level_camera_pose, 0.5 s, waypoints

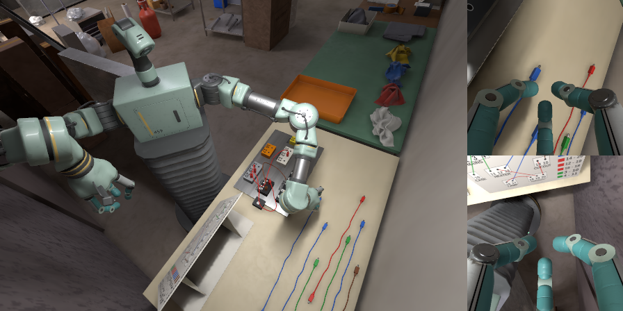R -354 480 238, 0 100 0, -96 0 -26, 23, tips 0 -20 147, 17 10 146, -17 9 146. L 262 849 381, 55 75 37, 63 -66 41, 18, tips 0 17 147, 15 -9 146, -14 -8 147. Base. Camera 947, -8 80 59, 99 10 0
R411620309500600500404500474023t500500500i500500500m500500500 L565712345555575537563434541018t500500500i500500500m500500500 B500500500

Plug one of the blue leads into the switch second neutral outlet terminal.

R411620309500600501404500474023 L566726346550557565535418545018t500501501i500500501
